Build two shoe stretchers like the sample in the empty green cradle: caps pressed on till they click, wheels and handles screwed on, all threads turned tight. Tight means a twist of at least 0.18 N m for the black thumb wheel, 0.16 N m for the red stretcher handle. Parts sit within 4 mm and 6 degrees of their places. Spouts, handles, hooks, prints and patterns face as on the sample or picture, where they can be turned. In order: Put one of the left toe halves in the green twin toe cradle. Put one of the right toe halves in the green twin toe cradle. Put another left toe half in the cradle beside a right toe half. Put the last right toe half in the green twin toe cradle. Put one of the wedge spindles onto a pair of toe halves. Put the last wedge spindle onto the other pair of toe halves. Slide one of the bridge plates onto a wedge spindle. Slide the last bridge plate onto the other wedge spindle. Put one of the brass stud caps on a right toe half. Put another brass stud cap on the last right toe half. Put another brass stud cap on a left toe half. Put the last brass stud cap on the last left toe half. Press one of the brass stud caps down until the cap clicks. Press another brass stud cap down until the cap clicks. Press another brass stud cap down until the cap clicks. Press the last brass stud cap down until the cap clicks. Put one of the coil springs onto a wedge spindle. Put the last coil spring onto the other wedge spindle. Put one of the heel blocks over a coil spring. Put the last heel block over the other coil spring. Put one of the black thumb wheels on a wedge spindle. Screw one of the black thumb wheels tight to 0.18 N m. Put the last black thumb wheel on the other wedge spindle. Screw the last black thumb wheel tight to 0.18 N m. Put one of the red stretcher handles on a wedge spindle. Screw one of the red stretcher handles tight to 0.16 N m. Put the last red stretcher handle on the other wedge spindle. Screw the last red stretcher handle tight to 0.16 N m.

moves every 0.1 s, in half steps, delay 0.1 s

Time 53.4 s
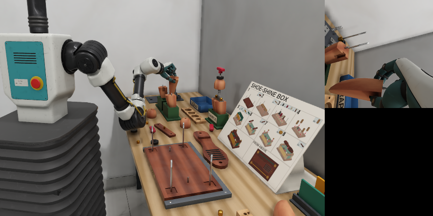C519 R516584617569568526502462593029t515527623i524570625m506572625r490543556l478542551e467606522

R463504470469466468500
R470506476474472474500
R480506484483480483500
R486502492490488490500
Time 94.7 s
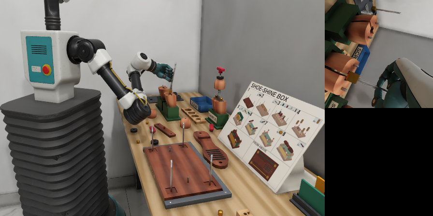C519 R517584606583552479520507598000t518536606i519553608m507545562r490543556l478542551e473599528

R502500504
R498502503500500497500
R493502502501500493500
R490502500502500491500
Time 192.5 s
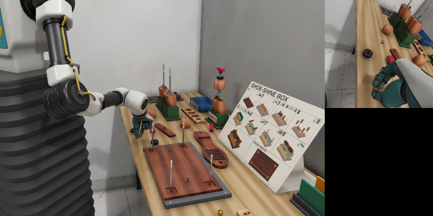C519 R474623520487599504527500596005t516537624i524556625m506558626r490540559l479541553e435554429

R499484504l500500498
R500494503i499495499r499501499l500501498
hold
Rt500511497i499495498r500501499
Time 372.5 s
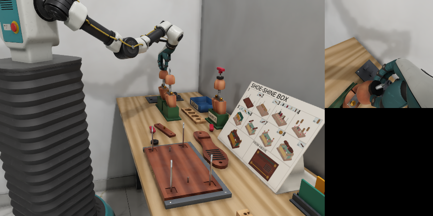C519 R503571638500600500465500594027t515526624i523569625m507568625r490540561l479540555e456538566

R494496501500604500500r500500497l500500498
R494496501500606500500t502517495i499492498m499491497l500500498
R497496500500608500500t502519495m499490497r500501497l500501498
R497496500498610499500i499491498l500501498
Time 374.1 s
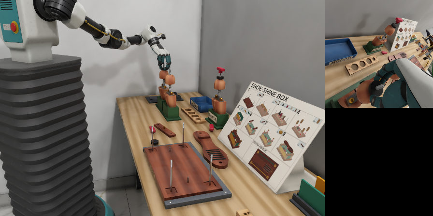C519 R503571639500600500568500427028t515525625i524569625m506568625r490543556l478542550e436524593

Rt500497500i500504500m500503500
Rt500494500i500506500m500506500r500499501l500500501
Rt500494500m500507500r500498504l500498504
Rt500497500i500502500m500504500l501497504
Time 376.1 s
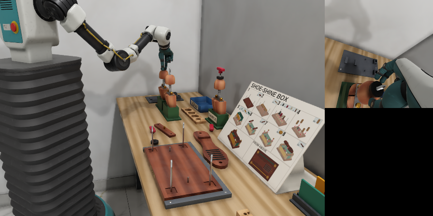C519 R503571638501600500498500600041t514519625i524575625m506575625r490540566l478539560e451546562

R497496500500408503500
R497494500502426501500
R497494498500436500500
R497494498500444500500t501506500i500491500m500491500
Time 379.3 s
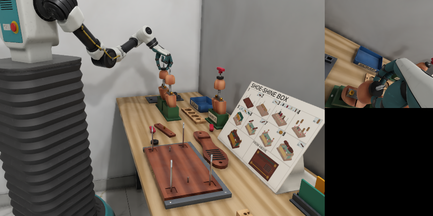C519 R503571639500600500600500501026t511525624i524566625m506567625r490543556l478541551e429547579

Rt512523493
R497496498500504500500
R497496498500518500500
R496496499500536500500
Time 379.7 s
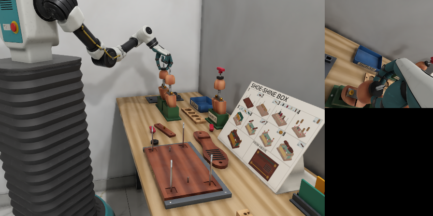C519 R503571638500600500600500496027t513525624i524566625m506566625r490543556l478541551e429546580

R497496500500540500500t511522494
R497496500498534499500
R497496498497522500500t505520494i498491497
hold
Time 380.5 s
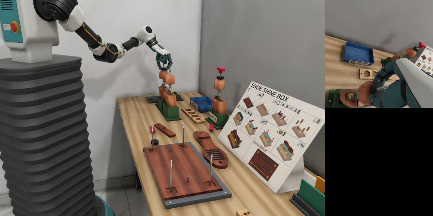C519 R503571639500600500596500473025t518526624i524564625m506567625r490543556l478541551e430542584

R496496499500532500500
R496496499500526500500t504520494
hold
Rt507520494i499493498m499486495
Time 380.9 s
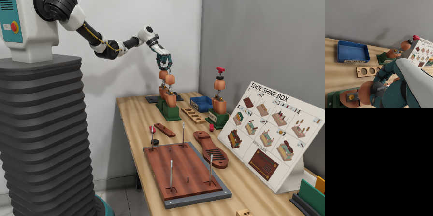C519 R503571639500600500591500459025t514526624i524564624m506569626r490543556l478541551e431538586

hold
Rt506516496i499495499m500489496
Rt502505499i499498500m500496499
Rt500499500i499501500m500501500
Rt500497500i499503500m500503500
Rt500496500i500505500m500505500
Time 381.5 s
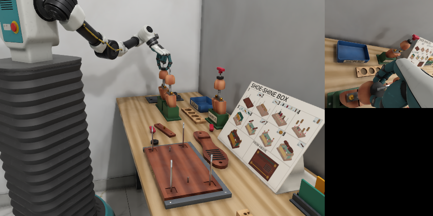C519 R503571639500600500591500459029t514524624i524565625m506570626r490543556l478541551e431538586

Rt501495500i500507500m500505500r500498504l500500503
Rt501497500i500507500m500502500r500499504l500499503
Rr500498507l501498506
Ri500501500l500499503
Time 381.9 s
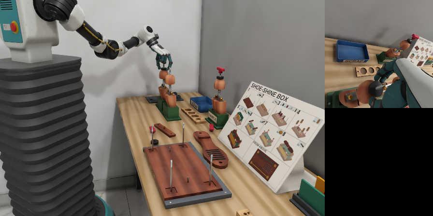C519 R503571639500600500591500458039t515520624i524574625m506575626r490542559l478541553e431538586

Rr500500503
Rr500500502l500500502
Rr500500502
hold
Rt500499500i500501500m500501499r500500502l500500501
R497496498500494500500l501500501
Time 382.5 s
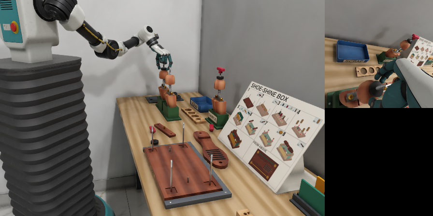C519 R503571639500600500591500458040t515519624i524574625m506574626r490541565l478540558e431538587

R498498499500484500500
R498498499500454500500
R498496499500426500500l500499501
R497496498500412500500
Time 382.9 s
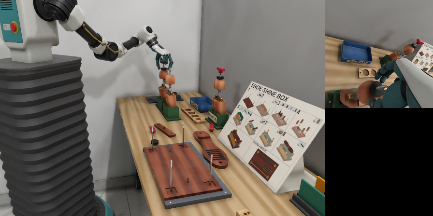C519 R503571639500600500597500474041t515519624i524575625m506575625r490541566l479540559e430541584

R497496498501410498500
R497496498501410498500
R498496499501412498500t500506500i500495500m500495500
R497496500500434500500t500502500i500499500m500499500
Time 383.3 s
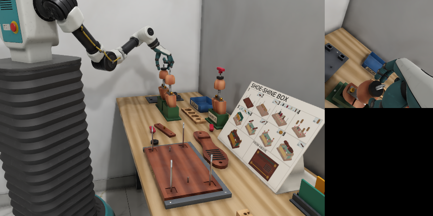C519 R503571638500600500589500546041t515519624i524575625m506575625r490541566l479539560e432552571

R497496500500460500500t501512498i499495499m500495499r500500498l500501498
R496496502500486500500t500504500i500496500m500496500r500499500l500501500
R496496499500502500500t500498501
Rt500499500i500501500m500501500r500500501
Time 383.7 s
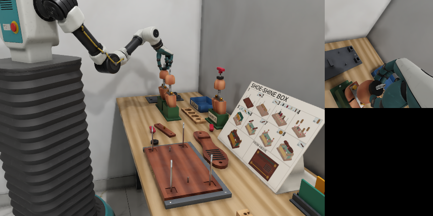C519 R503571639500600500575500566031t515524624i524570625m506570625r490540566l478539559e434552569

Rt501513497i499497499m500496499r500501498l501500499
R498498499t502526493i499490498m499489497r500500497l501500497
Rt502525492i499488497m499488496r500500497
Rt502522493i499488497m499487496r500500497l500500497
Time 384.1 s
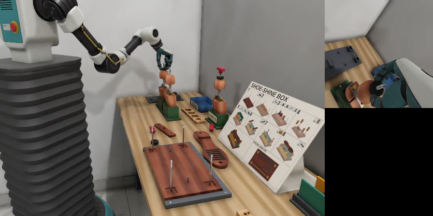C519 R503571639500600500576500565027t515527624i524569625m506569625r490540564l479540558e434552568

Rt502523493i498488497r500500497
R497496500500516500500t502524492i498488497m500487495r500500497l500500498
R496498499500542500500i498488497r500500497l501501498
R494498498500556500500t503527491i499487497m500486495l501501498
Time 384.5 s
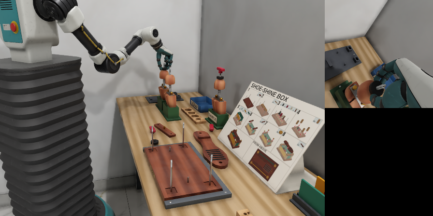C519 R503571639500600500581500558026t514527624i523568625m506569625r490540560l479540555e433552570

R494498498500554500500t505527490r500501497l500501498
R498496499500538500500t508527490m499485494l500500498
R500498497498518499500t511526491i498491497l500500498
R498498496498506499500t513524492r499501499l500501499
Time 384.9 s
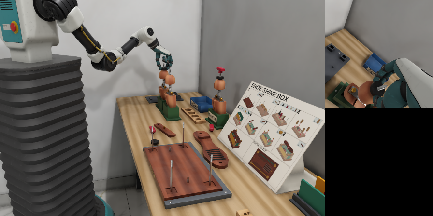C519 R503571639500600501595500530025t508527623i525565625m507570625r491541557l479541552e430550574

Rt514523493i497493498m499486495
Rr499501499l500501499
R497498498499510502500t513522493i498493498r500501499
R498498499499526502500r500502499
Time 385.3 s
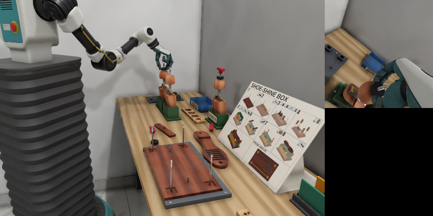C519 R503571639500600500596500527026t511527624i524566625m507570625r490542556l478542551e429550575

R497498500500536500500i498493498
R496498499500534500500
R497498498500526500500t511523493
hold
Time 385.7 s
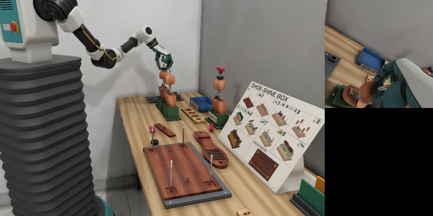C519 R503571639500600501600500506026t512527624i524565625m507571625r490543556l478542551e429547579

Rt512524492i498493498m498485495
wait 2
Rt507512497i499496499m499492498
Rt499500500i501500500m501500500
Rt500498500i500502500m501502500
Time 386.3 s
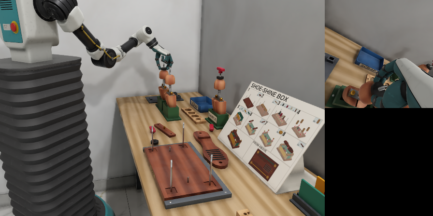C519 R503571639500600501600500505026t512527624i524565625m507571625r490543556l478542551e429547579

Rt501496500i500505500m500504500
Rt502494500i499507500m499505500r500499502l500499501
Rt503494500i499507500m499503500r500496504l501498505
Rt502497500i500504501m499499500r500499505l500499504
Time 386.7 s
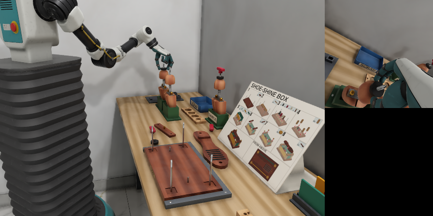C519 R503571639500600500600500504038t512521624i524571625m507576625r490543557l478541551e429547579

Rr500499503l501498504
Rt501501500i500499500m500498500r500501504l500499504
Ri500499500l501499504
Rr500501503l500500503
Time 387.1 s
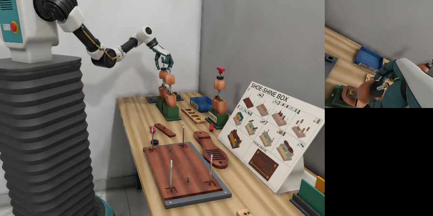C519 R503571639500600500600500504040t514519624i524574625m506574625r490541562l478539557e429547579

Rr500500502
hold
R497490500t500498500i500503500m500502500r500499501
R497480500r500499501
R497464498i500502500m500502500
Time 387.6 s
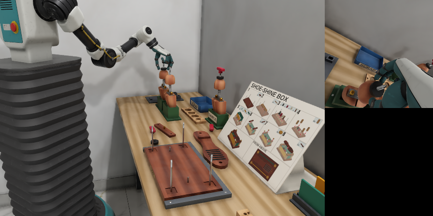C519 R503570639500600500600500504041t515519624i524575626m506575625r490541565l478539559e429547579

R497448498
R501440483500502497500t501498500i500502500m500502500
R508444455502504494500
R514460424505508491500i500501500
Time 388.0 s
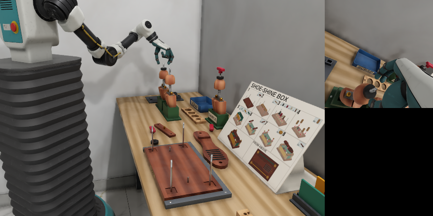C519 R503560637501600501600499503045t515517624i524577625m506577625r490540566l478539559e431546579

R516476403503510490500
R515490394503512490500
R514498393503516490500
R507508398505518491500
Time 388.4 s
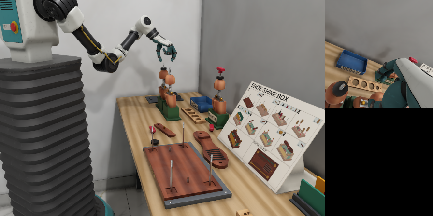C519 R508556616509600504599491494046t515516624i524578625m506578625r490540566l478539559e433556564

R499522402508520496500
R490542410512520502500
R483566428515514507500
R480582445512508507500
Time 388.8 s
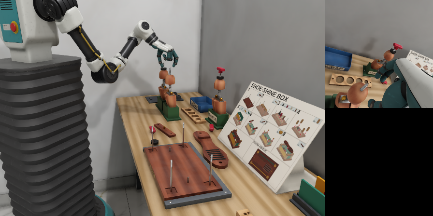C519 R508564596511599510598491480046t515516624i524578625m506578625r490540566l478539559e434564543

R482588455506504505500
R484584462502502504500
R488574470499500504500
R491554480
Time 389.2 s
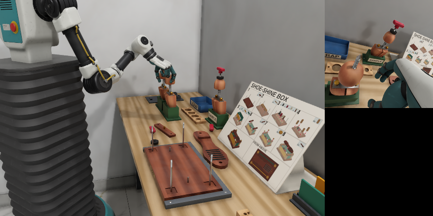C519 R504582587508599514597496477046t515516624i524578625m506578625r490540566l478539559e429567527

R493536487
R496518492
hold
R499498502499500502500
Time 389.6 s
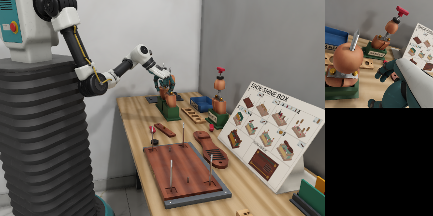C519 R503590584507599514597496477046t515516624i524578625m506578625r490540566l478539559e427568523

hold
hold
B495500500
B483500501
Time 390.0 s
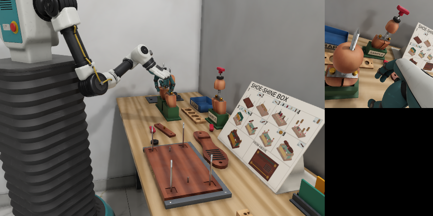C519 R503590584506599513597497477046t515516624i524578625m506578625r490540566l478539559e427568523

R495494496 B469500501
B461500501
B464501501
B477501501
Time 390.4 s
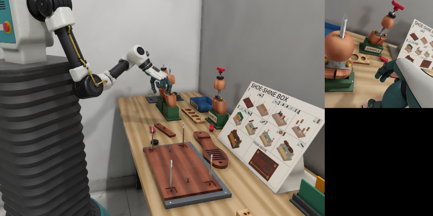C519 R496589573506599513597497478046t515516624i524578625m506578625r490540566l478539559e420568510

hold
R509506520
hold
hold
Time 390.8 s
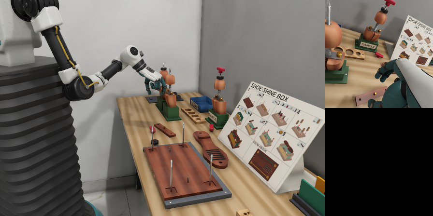C519 R494590571506599513597497478046t515516624i524578625m506578625r490540566l478539559e419568511

hold
hold
hold
hold
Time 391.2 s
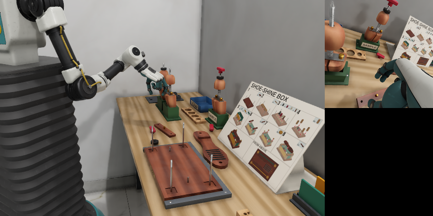C519 R494590570506599513597497478046t515516624i524578625m506578625r490540566l478539559e419568509

hold
hold
R499502494
R498508483499498502500
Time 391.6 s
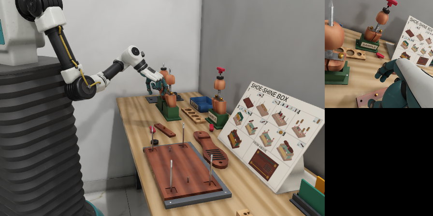C519 R494590570506599513597497478046t515516624i524578625m506578625r490540566l478539559e419568509

R496518466497496500500
R496528451497494500500
R496540435494492501500
R496546425493490502500
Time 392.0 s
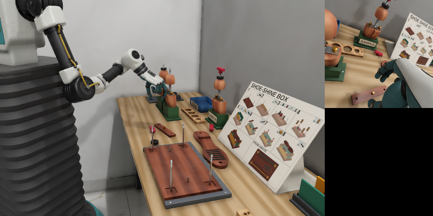C519 R494594564505599512598497480046t515516624i524578625m506578625r490540566l478539559e419567500

R495550419493490502500
R495552417493490502500
R495554417493490502500
R497552418493490502500
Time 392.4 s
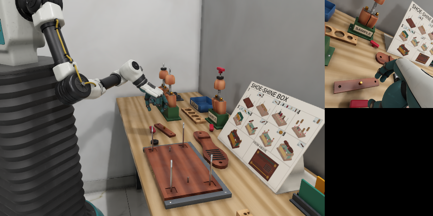C519 R493607544503600506599498489046t515516624i524578625m506578625r490540566l478539559e422557474

R497550421493492502500
R497550423494492501500
R497544433494492501500
R497534443496492502500
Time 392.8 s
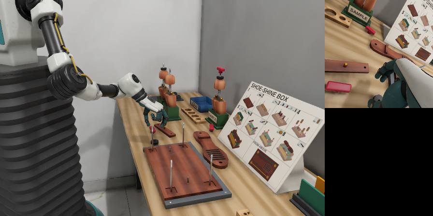C519 R493618526501600502600499496046t515516624i524578625m506578625r490540566l478539559e423547461

R499520463497496500500
R499512479497498500500
R499504492
hold
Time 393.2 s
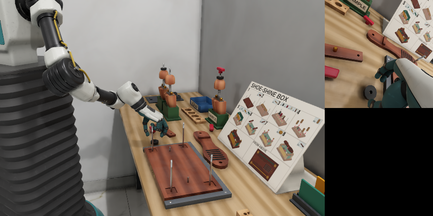C519 R493623519500600500600500499046t515516624i524578625m506578625r490540566l478539559e423544458

R500498503
hold
hold
R498504503
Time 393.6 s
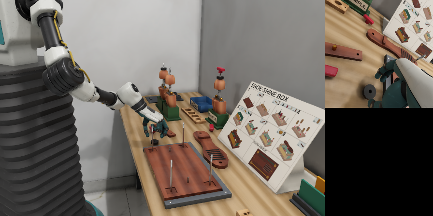C519 R493623519500600500600500499046t515516624i524578625m506578625r490540566l478539559e423544458

R498514503
R499524504
R499532504
R498528503
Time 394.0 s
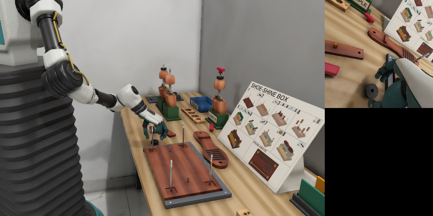C519 R493627519500600500600500499046t515516624i524578625m506578625r490540566l478539559e420549461

R499518502
hold
R500500503
hold
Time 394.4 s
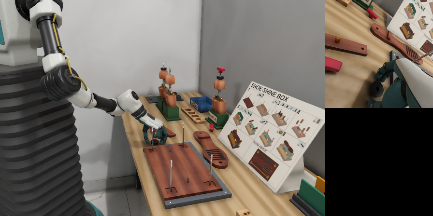C519 R492631519500600500600500499046t515516624i524578625m506578625r490540566l478539559e419551463

Rt500512500i500488500m500488500
hold
Rt500502500i500499499m500499499
Rt500507499i499498499m500498499r500500499l501500499
